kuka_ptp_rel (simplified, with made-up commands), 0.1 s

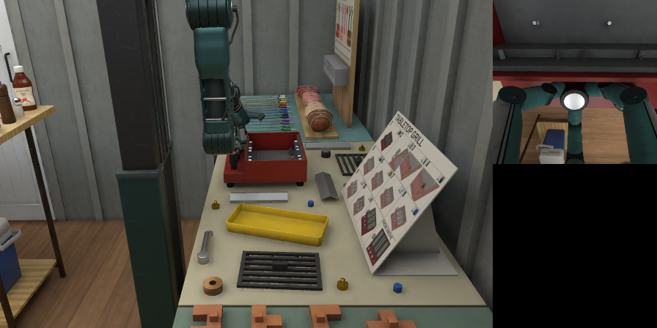R joints -89 0 115 -18 -79 -151, 112 350 74, -3 2 -100, -52 -86 0, 27, tips 0 -22 151, 19 11 150, -19 11 151. Torso joints 792. Base. Camera 171 -1103 627, -2 92 -39, 100 0 -3

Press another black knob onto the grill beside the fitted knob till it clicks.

PTP_REL {A1 0.02, A2 -0.03, A3 -0.75, A4 -0.03, A5 0.70, A6 0.22}
GRIP(12.6)
SET_index({index_x -1.0, index_y 0.0, index_z -1.2})
SET_middle({middle_x 0.0, middle_y 0.0, middle_z -1.0})
